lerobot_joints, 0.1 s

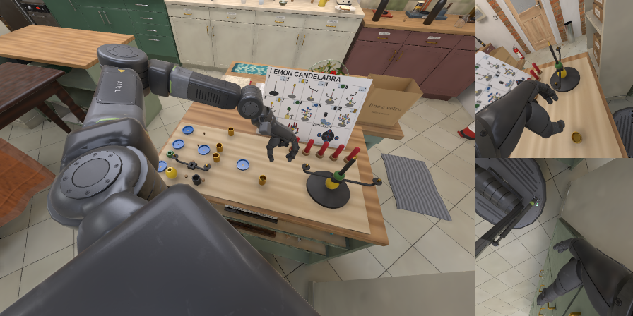R joints -32 12 0 115 0 -106 0, 38 -295 735, -86 -17 -48, 50 -10 -86, 96, tips 15 -12 123, 24 105 124, 6 106 125, -10 40 66, -21 39 60. L joints 91 67 -108 116 90 -36 11, 401 195 992, -15 -18 -97, -78 63 0, 44, tips 15 -17 124, 24 -76 125, 6 -76 125, -10 -40 66, -21 -39 60. Torso joints 381. Base. Head 44 53. Camera 43 52 1465, 43 42 -80, 69 -72 0
{"right_j1.pos": -31.8, "right_j2.pos": 11.7, "right_j3.pos": 0.1, "right_j4.pos": 115.0, "right_j5.pos": 0.4, "right_j6.pos": -106.3, "right_j7.pos": 0.2, "right_grip.pos": 100, "right_thumb_x.pos": 15.0, "right_thumb_y.pos": -12.3, "right_thumb_z.pos": 123.0, "right_index_x.pos": 23.7, "right_index_y.pos": 105.4, "right_index_z.pos": 124.3, "right_middle_x.pos": 6.1, "right_middle_y.pos": 106.3, "right_middle_z.pos": 125.3, "right_ring_x.pos": -10.0, "right_ring_y.pos": 39.8, "right_ring_z.pos": 66.1, "right_little_x.pos": -21.1, "right_little_y.pos": 39.2, "right_little_z.pos": 59.9, "left_j1.pos": 91.0, "left_j2.pos": 67.0, "left_j3.pos": -107.6, "left_j4.pos": 116.1, "left_j5.pos": 89.6, "left_j6.pos": -36.0, "left_j7.pos": 11.3, "left_grip.pos": 46, "left_thumb_x.pos": 15.4, "left_thumb_y.pos": -17.4, "left_thumb_z.pos": 124.0, "left_index_x.pos": 24.0, "left_index_y.pos": -76.0, "left_index_z.pos": 125.3, "left_middle_x.pos": 6.4, "left_middle_y.pos": -76.4, "left_middle_z.pos": 125.2, "left_ring_x.pos": -9.7, "left_ring_y.pos": -40.2, "left_ring_z.pos": 65.8, "left_little_x.pos": -21.3, "left_little_y.pos": -39.2, "left_little_z.pos": 59.6, "t1.pos": 381.2, "forward.pos": 0.0, "left.pos": 0.0, "turn_left.pos": 0.0, "pan.pos": 43.9, "tilt.pos": 53.2}

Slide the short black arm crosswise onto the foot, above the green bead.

{"right_j1.pos": -31.8, "right_j2.pos": 11.7, "right_j3.pos": 0.1, "right_j4.pos": 115.0, "right_j5.pos": 0.4, "right_j6.pos": -106.3, "right_j7.pos": 0.2, "right_grip.pos": 100, "right_thumb_x.pos": 14.9, "right_thumb_y.pos": -12.0, "right_thumb_z.pos": 123.1, "right_index_x.pos": 23.1, "right_index_y.pos": 105.6, "right_index_z.pos": 124.3, "right_middle_x.pos": 5.9, "right_middle_y.pos": 106.3, "right_middle_z.pos": 125.3, "right_ring_x.pos": -10.0, "right_ring_y.pos": 39.8, "right_ring_z.pos": 65.9, "right_little_x.pos": -21.6, "right_little_y.pos": 39.3, "right_little_z.pos": 60.5, "left_j1.pos": 90.6, "left_j2.pos": 67.7, "left_j3.pos": -107.3, "left_j4.pos": 115.7, "left_j5.pos": 92.4, "left_j6.pos": -36.3, "left_j7.pos": 6.5, "left_grip.pos": 46, "left_thumb_x.pos": 15.5, "left_thumb_y.pos": -17.9, "left_thumb_z.pos": 124.0, "left_index_x.pos": 24.0, "left_index_y.pos": -76.1, "left_index_z.pos": 125.3, "left_middle_x.pos": 6.4, "left_middle_y.pos": -76.4, "left_middle_z.pos": 125.2, "left_ring_x.pos": -9.7, "left_ring_y.pos": -40.2, "left_ring_z.pos": 65.3, "left_little_x.pos": -20.7, "left_little_y.pos": -39.3, "left_little_z.pos": 59.1, "t1.pos": 381.2, "forward.pos": 0.0, "left.pos": 0.0, "turn_left.pos": 0.0, "pan.pos": 43.9, "tilt.pos": 53.1}
